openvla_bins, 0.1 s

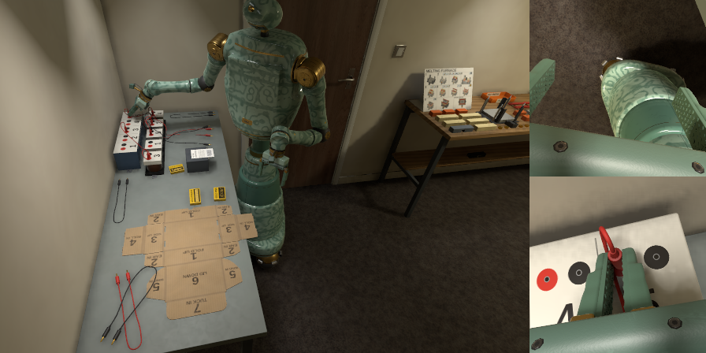R -763 -360 1781, -74 61 30, -22 -63 75, 11. L 31 7 1432, -17 85 50, -84 -38 37, 110. Base. Camera 1036, 6 -77 -64

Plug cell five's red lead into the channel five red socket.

128 131 130 128 128 128 1 128 128 128 128 128 128 255 128 128 128
